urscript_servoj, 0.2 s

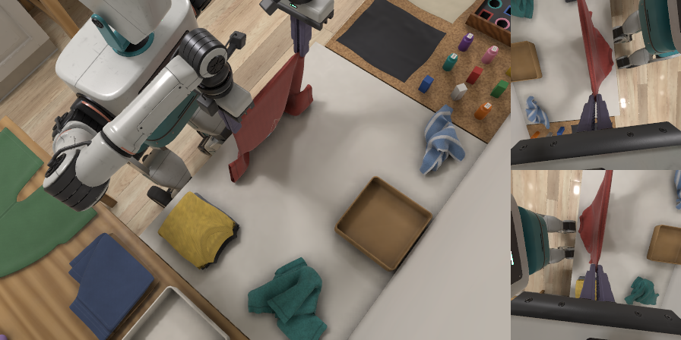R joints 134 21 -92 90 -50 101 -9, 371 -53 270, 3 2 -100, 99 -14 3, 4. L joints 140 39 -105 93 -51 103 -43, 403 192 270, 3 -3 -100, -99 13 -4, 5. Torso joints 219. Base. Camera 692 -330 1065, -26 25 -93, 85 52 -10
servoj([2.3324, 0.3578, -1.6002, 1.5656, -0.8734, 1.7674, -0.1512]) # right
rq_move(247) # right
servoj([2.4417, 0.6869, -1.8248, 1.6223, -0.8928, 1.8046, -0.7587]) # left
rq_move(244) # left
set_torso([0.219])
set_base([0.000, 0.000, 0.0000])

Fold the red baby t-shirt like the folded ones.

servoj([2.2958, 0.3604, -1.6246, 1.5708, -0.9308, 1.7365, -0.1759]) # right
rq_move(243) # right
servoj([2.3972, 0.6704, -1.8373, 1.6149, -0.9459, 1.7601, -0.7732]) # left
rq_move(242) # left
